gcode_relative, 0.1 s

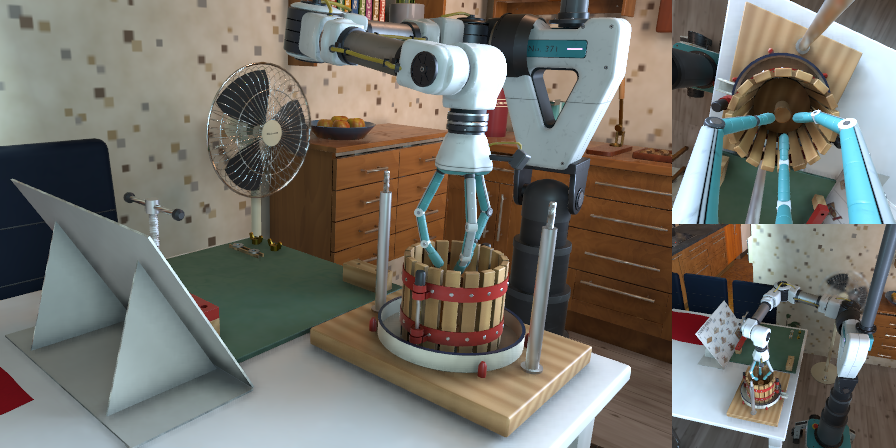R 457 17 922, 3 1 -100, 97 -26 3, 32, tips 0 -23 198, 19 11 199, -19 11 199. Base. Camera 1263 419 1234, -75 -60 -28, -63 78 2

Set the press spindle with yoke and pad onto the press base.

G91 G1 X9.2 Y-10.5 Z13.8 A0.2 B0.4 C-4.8 S36.6
M100 (thumb) 0.0 -1.0 1.0
M100 (index) 1.1 0.0 0.0
M100 (middle) -1.1 0.0 0.0
